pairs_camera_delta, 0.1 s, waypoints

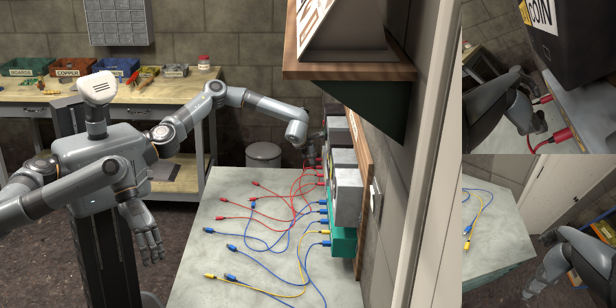R -225 249 1308, 3 89 45, 56 36 -75, 96, tips 17 -13 122, 29 106 123, 6 107 125, -18 107 121. L 340 31 1984, 35 85 39, -11 45 -89, 14, tips 17 -25 108, 26 -68 109, 6 -43 74, -13 -40 66. Base. Camera 1002, -3 -89 -45

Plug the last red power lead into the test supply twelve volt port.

R: position x=+2 y=-1 z=+2 | L: position x=-2 y=-1 z=+5 rotation rx=+0.0 ry=+0.0 rz=+0.1 grip=-1 thumb thumb_x=+0 thumb_y=+0 thumb_z=+0 index index_x=+0 index_y=+1 index_z=+0 middle middle_x=+0 middle_y=+0 middle_z=+1 ring ring_x=+0 ring_y=+0 ring_z=+0
